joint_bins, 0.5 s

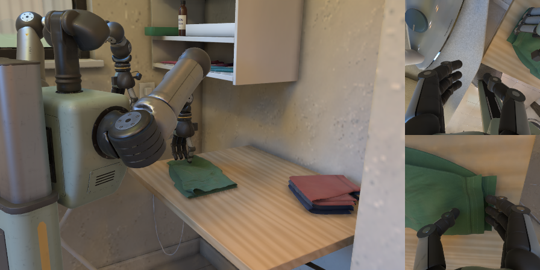R joints 119 -9 -125 71 -66 41 99, 563 46 34, -3 -6 -100, 34 94 -7, 50, tips 0 -34 145, 23 33 147, 0 33 147, -23 33 147. L joints -22 141 47 115 -76 45 -117, 451 253 215, 4 0 -100, 1 -100 1, 40, tips 0 30 145, 23 -28 147, 0 -28 147, -23 -28 147. Torso joints 547. Camera -492 -871 499, 76 60 -26, 62 -78 1

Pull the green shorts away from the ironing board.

125 128 127 127 129 126 128 102 128 128 128 128 128 128 128 128 128 128 128 128 128 128 128 128 128 128 128 82 128 128 128 128 128 128 128 128 128 128 128 128 128
